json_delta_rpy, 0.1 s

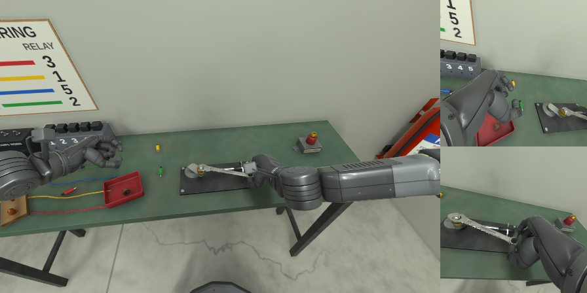R 423 -76 921, 15 38 -91, 98 -14 10, 5, tips 18 33 107, 19 61 108, 7 45 63, -10 43 56, -22 41 51. L 430 287 1002, 26 -72 -64, -94 -35 0, 11, tips 18 -29 106, 17 -66 108, 6 -44 74, -10 -41 66, -21 -39 59. Head 2 45. Camera 85 4 1406, 69 2 -72, 3 -100 0

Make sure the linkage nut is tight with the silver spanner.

{"right": {"position": {"x": -8.4, "y": 2.5, "z": -0.1}, "rotation": {"roll": -0.2, "pitch": 0.0, "yaw": -3.3}, "grip": 0.00}, "left": {"position": {"x": 0.2, "y": -0.4, "z": 0.0}, "grip": 0.11}}
